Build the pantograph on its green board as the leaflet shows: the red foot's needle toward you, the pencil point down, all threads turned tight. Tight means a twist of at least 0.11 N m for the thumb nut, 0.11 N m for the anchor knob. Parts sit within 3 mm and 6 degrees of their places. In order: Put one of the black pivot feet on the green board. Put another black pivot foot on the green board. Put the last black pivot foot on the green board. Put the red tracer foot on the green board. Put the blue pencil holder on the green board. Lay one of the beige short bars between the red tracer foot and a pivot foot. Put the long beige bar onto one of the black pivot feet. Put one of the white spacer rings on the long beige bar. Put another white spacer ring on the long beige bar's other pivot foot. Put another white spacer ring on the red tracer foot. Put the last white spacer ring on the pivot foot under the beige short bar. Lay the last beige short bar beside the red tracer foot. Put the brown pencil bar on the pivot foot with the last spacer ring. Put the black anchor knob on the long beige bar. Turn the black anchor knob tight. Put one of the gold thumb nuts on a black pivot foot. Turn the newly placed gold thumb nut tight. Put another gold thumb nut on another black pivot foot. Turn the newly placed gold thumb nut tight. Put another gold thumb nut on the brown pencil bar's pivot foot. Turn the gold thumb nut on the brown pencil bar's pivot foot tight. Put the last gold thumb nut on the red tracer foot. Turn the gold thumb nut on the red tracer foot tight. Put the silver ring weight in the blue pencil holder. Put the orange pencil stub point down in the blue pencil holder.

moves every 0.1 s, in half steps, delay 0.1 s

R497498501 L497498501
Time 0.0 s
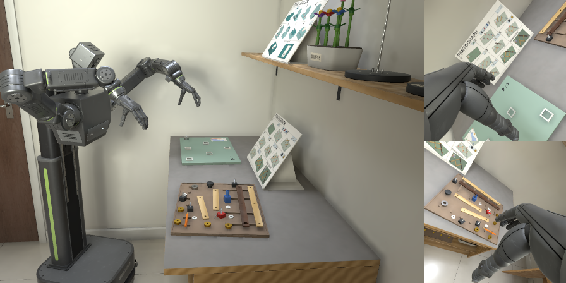C518 R432586556500600500598500481080t513490603i518589604m503590605r489590602l476588586e338549535 L475589678500600500402500519081t513510603i518411604m503410605r489410602l476412586e409550746

R497496501 L497496501
R497488501e502488501 L497488501e501490498
R497476501e502476501 L499476502e501476498
R497462501e503462499 L499462502e503462499
R497452501e503452499 L497452501e503454499
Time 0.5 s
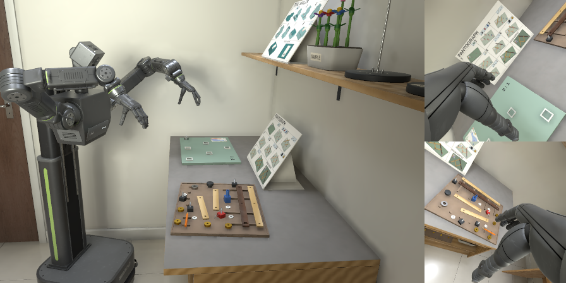C518 R432584556500600500598500481080t513490603i518589604m503590605r489590602l476588586e338547535 L475587678500600500402500519081t513510603i518411604m503410605r489410602l476412586e409548746

R499442502e503446502 L497442501e501448498
R499438502e502444504 L497438501e499448497
R498442503e502448504 L499442502e499450497
R496450502e502452501 L497450501e501452498
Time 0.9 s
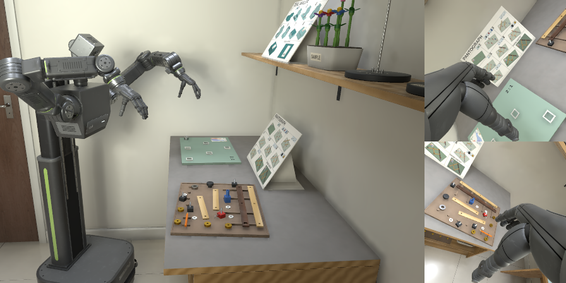C518 R432573556500600500598500480080t513490603i518589604m503590605r489590602l476588586e338536536 L475576678500600500402500519081t513510603i518411604m503410605r489410602l476412586e409537746

R497452501e502452501 L497452501e501452498
R497452501e503452499 L497454501e502454501
R497450501e503450499 L499450502e502452501
R497448501e503448499 L498448503e502450501
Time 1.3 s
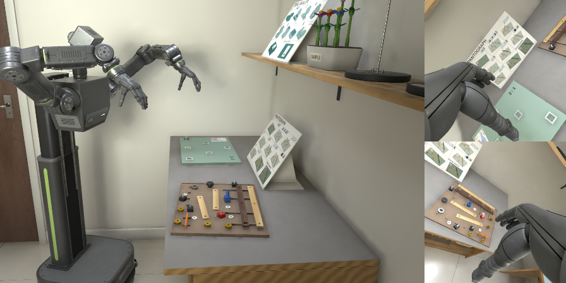C518 R432564556500600500598500481080t513490603i518589604m503590605r489590602l476588586e338528535 L475567678500600500402500519081t513510603i518411604m503410605r489410602l476412586e409528746

R499448502e502446501 L496446502e500448500
R499446502e502448501 L497448501e501448498
R497450501e502450501 L497450501e501450498
R497450501e502450501 L497452501e501452498
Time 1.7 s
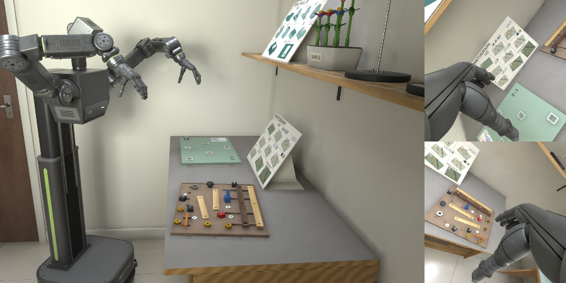C518 R432556556500600500598500481080t513490603i518589604m503590605r489590602l476588586e338521535 L475559678500600500402500519081t513510603i518411604m503410605r489410602l476412586e409521746

R497452501e502452501 L497452501e501452498
R496452502e502452501 L497452501e501454498
R496454502e503454499 L499454502e503454499
R497452501e503452499 L499452502e503452499
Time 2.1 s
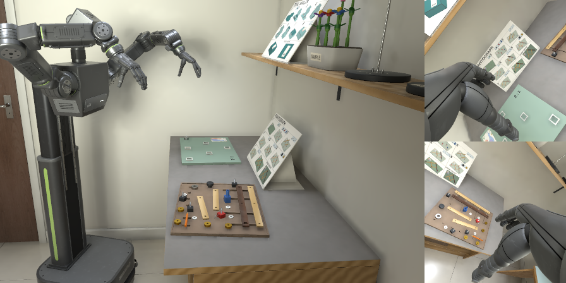C518 R432547556500600500598500481080t513490603i518589604m503590605r489590602l476588586e338512536 L475550678500600500402500519081t513510603i518411604m503410605r489410602l476412586e409513746

R497450501e503450499 L499450502e503450499
R499450502e503448499 L496450502e500450500
R497458501e503450499 L496456502e502452501
R497468501e503460499 L496468502e502460501
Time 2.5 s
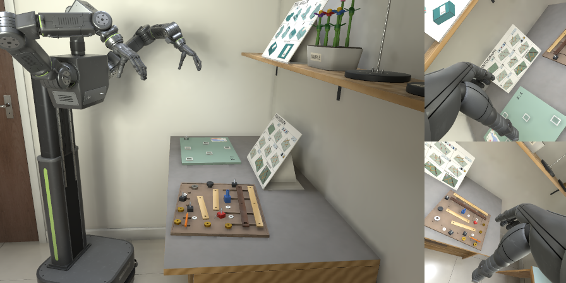C518 R432539556500600500598500481080t513490603i518589604m503590605r489590602l476588586e338503535 L475542678500600500402500519081t513510603i518411604m503410605r489410602l476412586e409504746

R496480502e501476498 L497480501e503476499
hold
hold
hold
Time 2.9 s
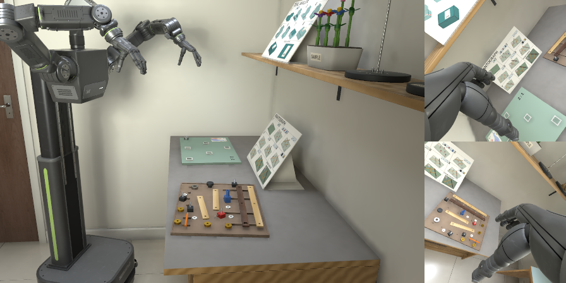C518 R432535556500600500598500481080t513490603i518589604m503590605r489590602l476588586e338498535 L475538678500600500402500519081t513510603i518411604m503410605r489410602l476412586e409499746

B501499500
R497498501 B505496499
B513490497
B522482495
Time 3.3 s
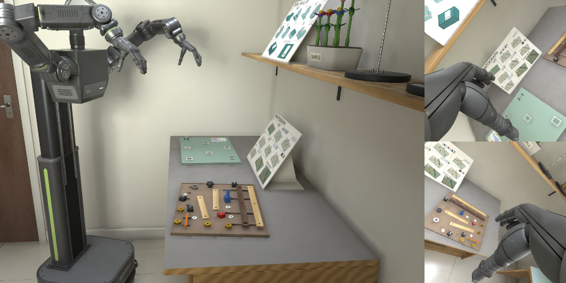C518 R432534556500600500598500480080t513490603i518589604m503590605r489590602l476588586e338498534 L476537678500600500402500520081t513510603i518411604m503410605r489410602l476412586e410499745

B530475493
B537470491
B543465489
B548461489
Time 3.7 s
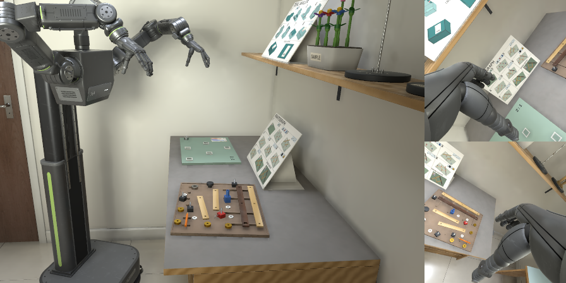C518 R442535539500600500598500478080t513490603i518589604m503590605r489590602l476588586e346498522 L488538660500600500402500522081t513510603i518411604m503410605r489410602l476412586e422499731

B551459488
B552458488
B551458488
B549459488
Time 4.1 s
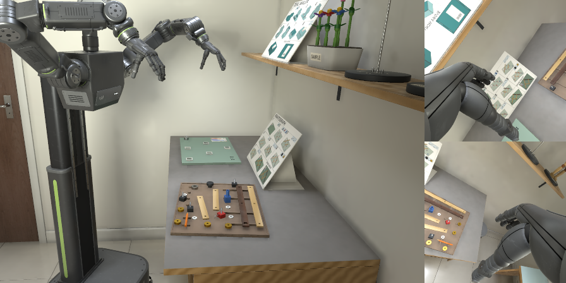C518 R456535513500600500597500475080t513490603i518589604m503590605r489590602l476588586e359498500 L507538632500600500403500525081t513510603i518411604m503410605r489410602l476412586e442499707

B546462489
B542466490
B536471491
B529477493
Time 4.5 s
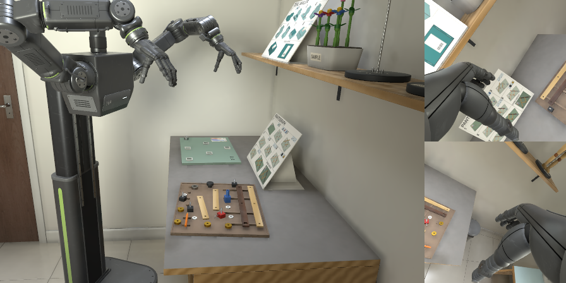C518 R468535487500600500596500471080t513490603i518589604m503590605r489590602l476588586e372498476 L523538604500600500404500529081t513510603i518411604m503410605r489410602l476412586e463499679

B521483495
B512490497
hold
hold
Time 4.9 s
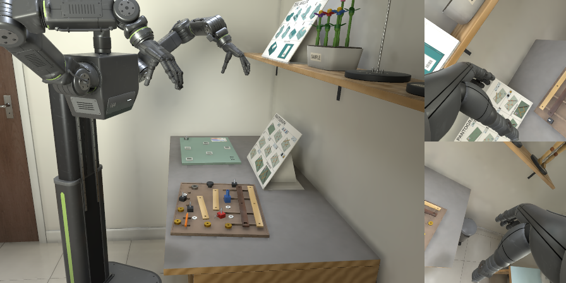C518 R471535480500600500595500470080t513490603i518589604m503590605r489590602l476588586e375498469 L528538596500600500405499530081t513510603i518411604m503410605r489410602l476412586e468499672

hold
hold
hold
hold
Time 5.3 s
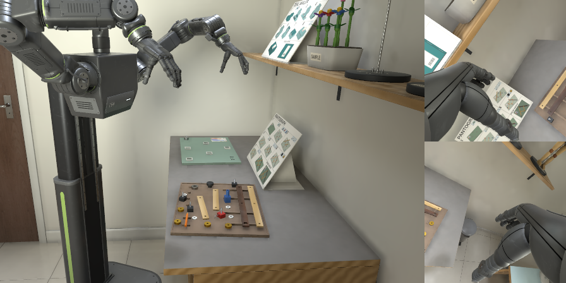C518 R470534481500600500595500470080t513490603i518589604m503590605r489590602l476588586e375498469 L526537598500600500405500530081t513510603i518411604m503410605r489410602l476412586e468499672

hold
hold
L494498506
hold
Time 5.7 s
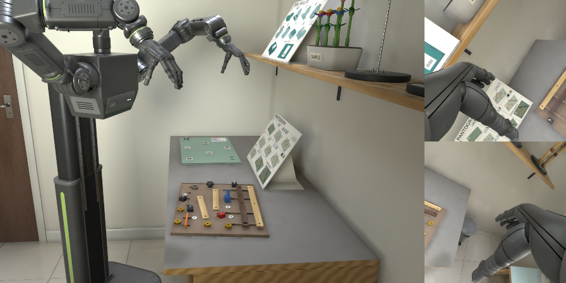C518 R471535480500600500595500470080t513490603i518589604m503590605r489590602l476588586e375498469 L527538597500600500405500530081t513510603i518411604m503410605r489410602l476412586e469499672

hold
hold
hold
Li499500500m500511500r500504501
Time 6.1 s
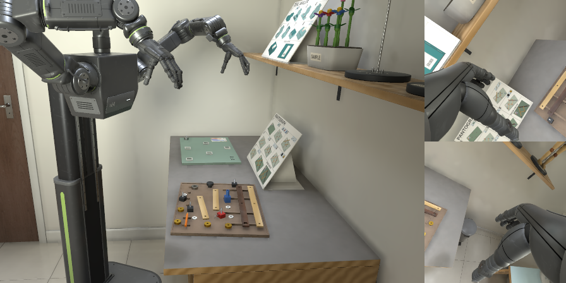C518 R471535481500600500595500470080t513490603i518589604m503590605r489590602l476588586e375498469 L527538597500600500404500530081t513510603i518411604m503410605r489410602l476412586e469499672

Li497500500m500533492r500524499l501513505
Li496500500m501548473r501551481l504539502
Li496500500m502539461r502550460l506553481
Lm502519466r503529457l505540461
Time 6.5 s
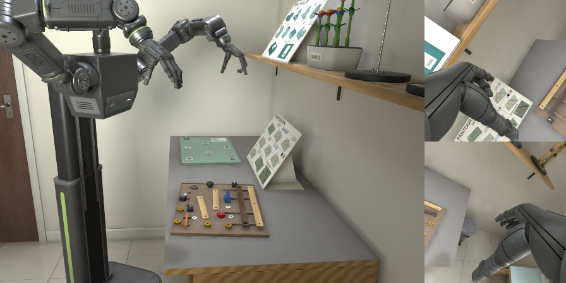C518 R471535481500600500595500470080t513490603i518589604m503590605r489590602l476588586e375498469 L527538598500600500405500530066t513510603i514411604m504453589r489450594l478440591e469499672

Lm501505482r502507475l502516465
Ll501501483
Lr500500496l500499494
L497512498500506500500t500496501i500505501
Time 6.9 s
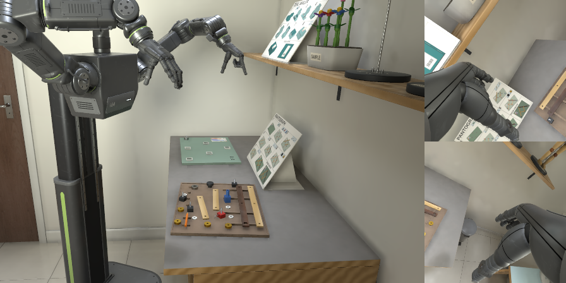C518 R471535481500600500595500470080t513490603i518589604m503590605r489590602l476588586e375498469 L527538597500600500404500530060t513511603i513412604m505463563r492467559l482468552e469499672

L501546487500518500500t500490501i500510501
L504588474500532500500t500488501i500512500
L505624464500546500500t500487500i500508499e537550496
L502644457500554500500t500488500i500509499e542558492
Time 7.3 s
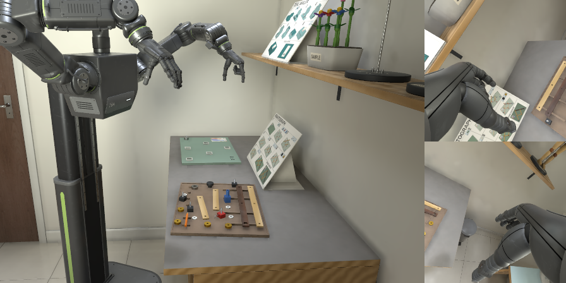C518 R471535481500600500595500470080t513490603i518589604m503590605r489590602l476588586e375498469 L528547594500600501409499542043t513500605i513425606m505463563r492467556l482468550e471502672

L497654454498560499500t500488500i500511500e546562485
L485656454498562499500t500491500m500500499r500499499l500500499e546568481
L474654454498562499500t500501500i500501500m500500499e546582481
L460652453498562499500t500498500i500502500m499500500e545592480
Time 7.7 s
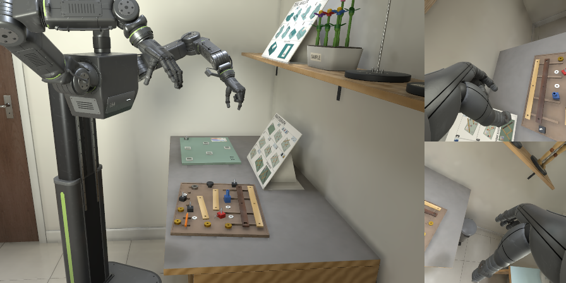C518 R471535481500600500595500470080t513490603i518589604m503590605r489590602l476588586e375498469 L527578585500600501433499574025t513487605i513435605m505463562r492466555l482468550e481516669

L449648453497562501500t500497500i500505500m500500501e541584471
L436644455497562501500t501478496i502523495m500500499r500500499l501499499
L423640457498564499500t500498500i499500500m501500500r500500501l501500501
L413634458498564499500i500494500r500500501
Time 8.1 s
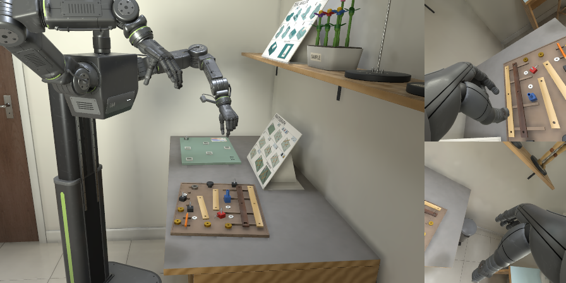C518 R471535481500600500595500470080t513490603i518589604m503590605r489590602l476588586e375498469 L518601578500600501461499592009t513477603i514448603m505464562r492466555l482467549e486527665

L406630458498564499500i499488502m500500501l500500501
L401626460499564502500e522580443
L396622459499564502500e517586440
L395618461500564500500e510590441
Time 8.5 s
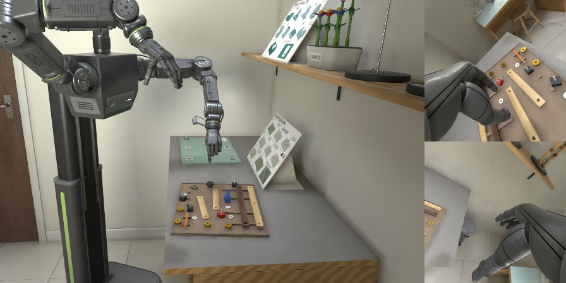C518 R471535481500600500595500470080t513490603i518589604m503590605r489590602l476588586e375498469 L502625570500600501500499600022t513485605i513436605m505464562r492466556l482467550e491541657

L396614464498562499500e502598438
L403602468498558499500e494594443
L420582474497546501500e491578448
L443558482498534499500e491556464
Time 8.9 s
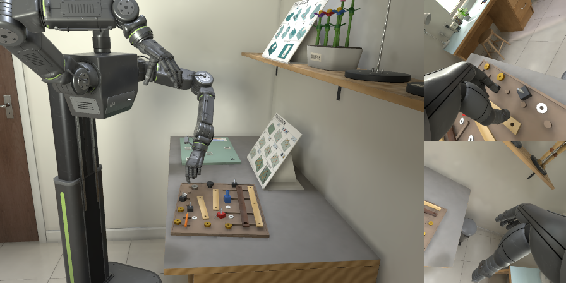C518 R471535480500600500595500470080t513490603i518589604m503590605r489590602l476588586e375498469 L483646562500600500540500592022t513485605i513436605m505464562r492466556l482467550e492560643

L468530491500518500500
hold
L496500502
hold
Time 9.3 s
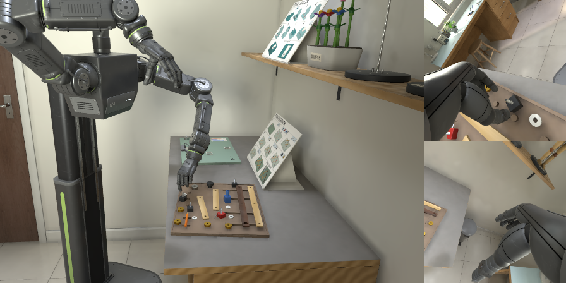C518 R471535480500600500595500470080t513490603i518589604m503590605r489590602l476588586e375498469 L479650561500600500547500588022t513485605i513436605m505464562r492466556l482467550e491564641

hold
hold
hold
L498498503
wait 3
L494516499
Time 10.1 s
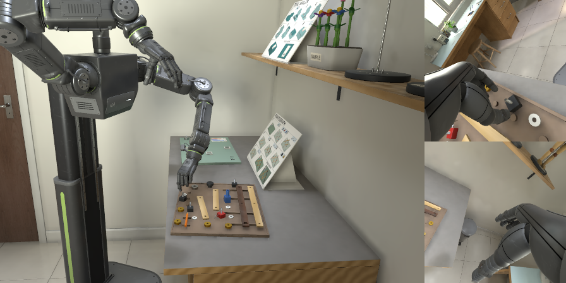C518 R471535480500600500595500470080t513490603i518589604m503590605r489590602l476588586e375498469 L479650561500600500547500588022t513485605i513436605m505464562r492466556l482467550e491564641

L490534497
L492544498
L496540500498498499500
L499534502
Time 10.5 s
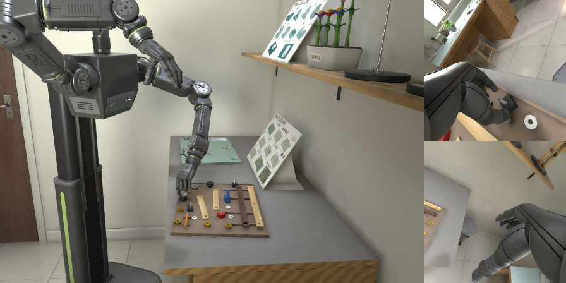C518 R471535480500600500595500470080t513490603i518589604m503590605r489590602l476588586e375498469 L478656560500600501547500588022t513485605i513436605m505464562r492466556l482467550e490568639

L498526503
L498516503
hold
hold
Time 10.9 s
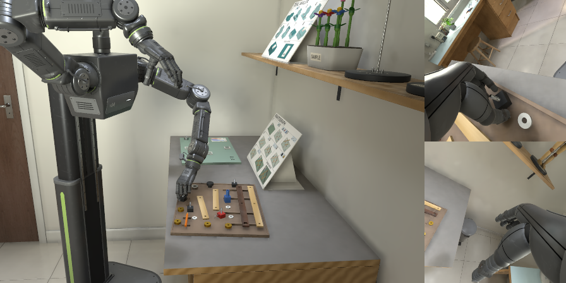C518 R471535480500600500595500470080t513490603i518589604m503590605r489590602l476588586e375498469 L478660560500600500546500589022t513485605i513436605m505464562r492466556l482467550e488572639

hold
Lt500496500i500503500
Lt500493500i500505500
Li500505500
Lt500495500i500505500
Lt500496500i500505500
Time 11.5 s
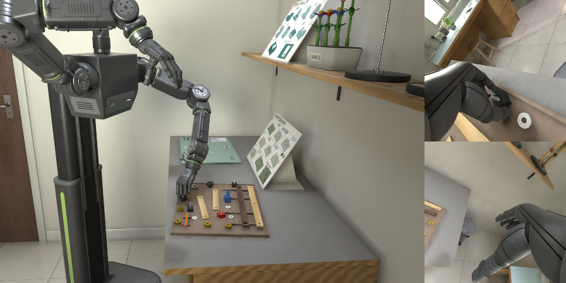C518 R471535480500600500595500470080t513490603i518589604m503590605r489590602l476588586e375498469 L478661560500600500546500589014t513479605i513441605m505464562r492466556l482467550e488572639

Lt500496500i500505500
Lt500500499i500502500
Lt500495498i501506498m500500499r500500499l500500499
Lt500490497i501510497m500500497r500500497l500500498
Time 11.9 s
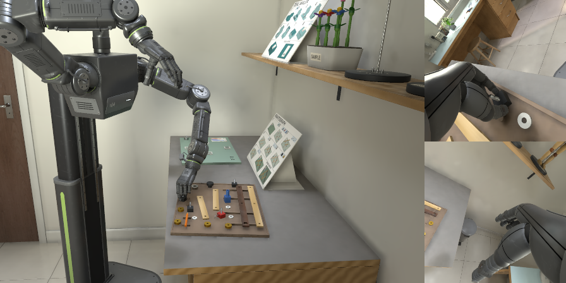C518 R471535480500600500595500470080t513490603i518589604m503590605r489590602l476588586e375498469 L478661560500600500546500589011t513477605i513443606m505464562r492466556l482467550e488572639

Lt501487497i502512497
L497496501t501488497i501511497m500500497l501500498
L497482501m500500497r500500498l501499498
L499466502r500500498
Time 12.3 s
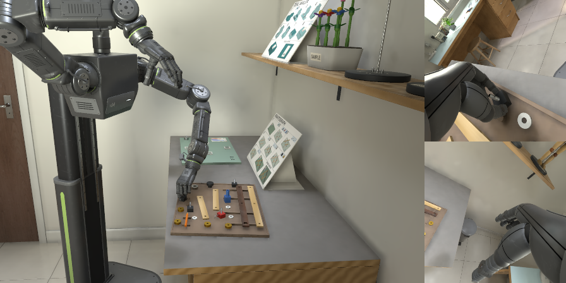C518 R471535480500600500595500470080t513490603i518589604m503590605r489590602l476588586e375498469 L478660560500600500546500589009t513476604i513444605m505463559r492466553l482467548e488572639

L499450502i502511497m500500497r500500498l500500498e514460508
L498444503e515456506
L498458503m500500497r500500498l500500498
L498478503
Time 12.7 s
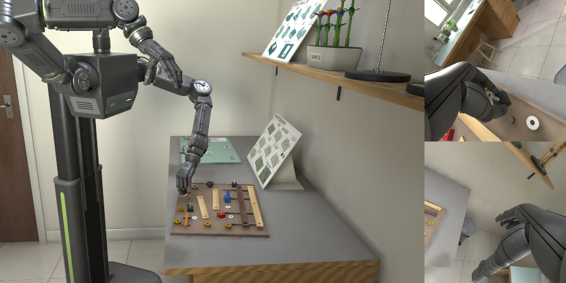C518 R471535480500600500595500470080t513490603i518589604m503590605r489590602l476588586e375498469 L478652560500600500546500589010t513476604i513444605m505463556r492466551l482467546e491566640

hold
Lm500499498r500499498l500499498
hold
L501500505500498500500
L522498534500484500500
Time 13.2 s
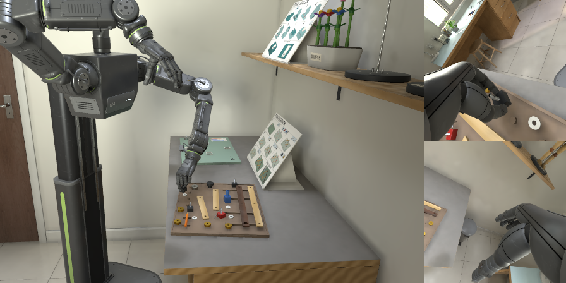C518 R471535480500600500595500470080t513490603i518589604m503590605r489590602l476588586e375498469 L478650560500600500546500589010t513476604i513444605m506463553r492465548l482466543e491564640

L548498568500466500500r499499499l500499500
L573498604500448500500e490472592
L584500625497438501500e477472612
L590500635497434501500e463482620
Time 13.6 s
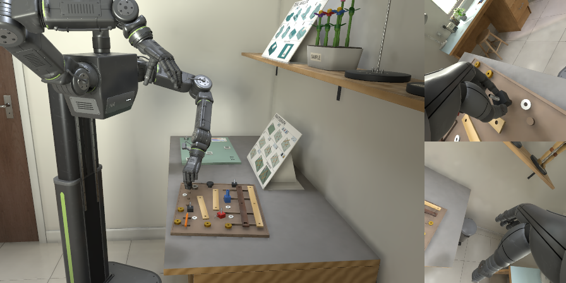C518 R471535480500600500595500470080t513490603i518589604m503590605r489590602l476588586e375498469 L487650573500600500525500597010t513476604i513444605m506462553r491464547l482465543e489560655

L589498639498432499500e447498624
L588498641500432500500
L584500645501432498500
L580500648501434498500
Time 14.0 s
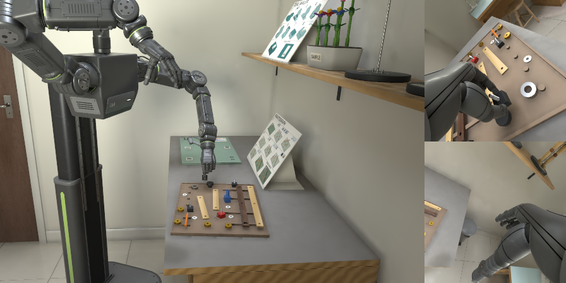C518 R471535481500600500595500470080t513490603i518589604m503590605r489590602l476588586e375498469 L503650598500600499484501599010t513476604i513444605m506462553r491464547l482465543e479559676

L574500649501434498500
L568500652500436500500
L561500655500438500500
L556500657500440500500
